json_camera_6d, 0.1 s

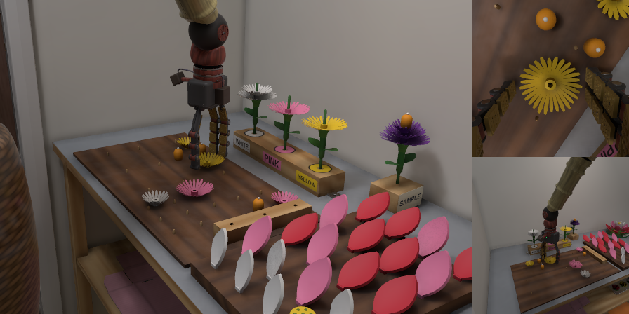R -65 -4 1229, -3 93 37, 47 -31 83, 88. Camera 489, 3 -93 -37
{"arm": {"position": [-0.065, -0.004, 1.229], "rotation": [-0.883, -0.195, 0.427, 0.468, -0.311, 0.827], "gripper": 0.088}}

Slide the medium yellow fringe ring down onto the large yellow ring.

{"arm": {"position": [-0.064, -0.005, 1.229], "rotation": [-0.883, -0.194, 0.427, 0.468, -0.311, 0.827], "gripper": 0.067}}
